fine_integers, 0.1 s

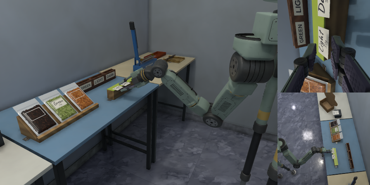R 780 -176 79, 84 -18 -52, -51 10 -85, 24. Base. Camera 377 769 484, 29 -87 -40, -95 -32 0
78047,-17592,7946,-14544,17873,-10078,2397,0,0,0

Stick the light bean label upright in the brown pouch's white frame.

79036,-17771,7046,-14447,17735,-10215,2400,-1,-12,-1
